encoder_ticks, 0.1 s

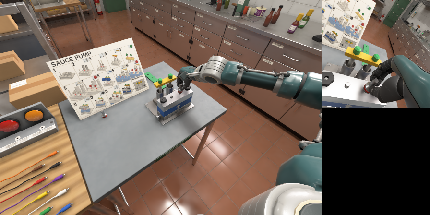R joints 89 78 -100 107 55 -38 52, 577 -330 1014, 19 11 -97, 98 -6 19, 5, tips 15 36 124, 24 59 126, 7 54 125, -10 43 56, -22 42 51. Torso joints 752. Base. Head -23 49. Camera 125 -36 1470, 61 -25 -75, -39 -92 0
3057,2934,908,3264,2676,1617,2639,5,15,36,124,24,59,126,7,54,125,-10,43,56,-22,42,51,752,0,0,2048,1787,2602

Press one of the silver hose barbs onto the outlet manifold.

3051,2933,907,3264,2667,1622,2646,0,17,45,122,22,51,123,6,52,124,-10,43,56,-21,41,51,752,0,0,2048,1786,2601
